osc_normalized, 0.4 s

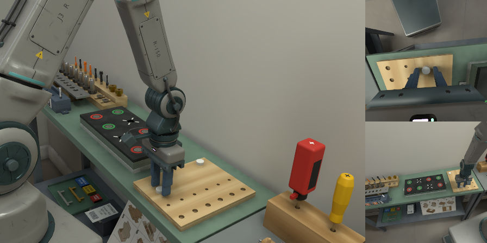R 422 -32 33, -1 0 -100, 24 97 0, 36. Base. Camera -146 -526 552, 72 56 -42, 63 -77 6

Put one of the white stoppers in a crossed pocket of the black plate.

[-0.003, 0.000, -0.006, 0.000, 0.000, 0.000, 0.78, 0.000, 0.000, 0.000]
